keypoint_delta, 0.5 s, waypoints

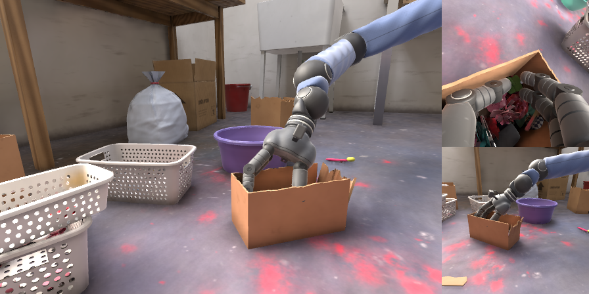R 74 239 449, -50 68 -53, -86 -36 35, 13, tips 0 -18 176, 15 17 178, -15 18 178. Camera 309, -1 26 97, 100 3 0

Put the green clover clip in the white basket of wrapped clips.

R494500500519511502509510502t500500500i500500500m500500499
